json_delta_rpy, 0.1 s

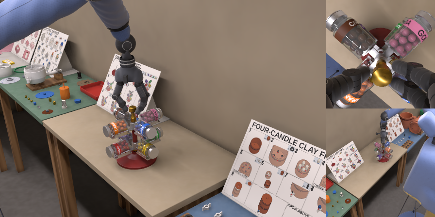R 714 -268 237, 1 0 -100, 68 -73 1, 33, tips 0 -28 176, 15 27 178, -15 27 179. Base. Camera -6 -1582 899, 50 76 -41, 82 -57 -5

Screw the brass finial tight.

{"arm": {"grip": 0.15}}
